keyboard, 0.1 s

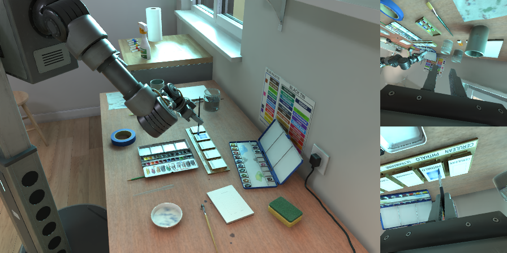R 41 689 1147, 66 73 19, -27 -1 96, 6. L -357 564 1504, 79 47 -40, 41 9 91, 26. Base. Camera 786, 0 53 85, 100 0 0

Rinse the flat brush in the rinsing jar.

R> d1 r10 w2 x6
